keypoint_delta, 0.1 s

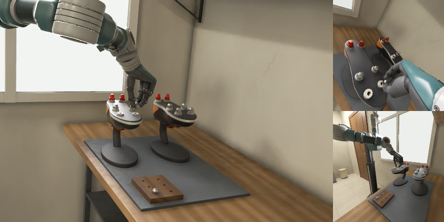R -65 310 1285, 0 100 0, 64 0 76, 12, tips 15 32 125, 23 61 125, 6 58 125, -10 43 58, -22 41 52. Base. Camera 533, 2 25 97, 100 -10 0

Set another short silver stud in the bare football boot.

R498516502508500509492500490t500506499i499497499m500497499r500500500l500500500 B500500500
